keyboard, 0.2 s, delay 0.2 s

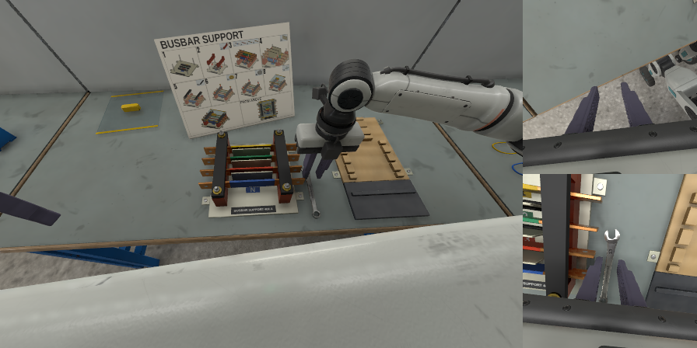R 142 430 270, 1 100 -1, 100 -1 5, 27. L -420 327 115, 0 100 0, 97 0 -26, 41. Base. Camera 468, 0 85 53, 100 0 0

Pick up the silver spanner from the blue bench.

R> f1
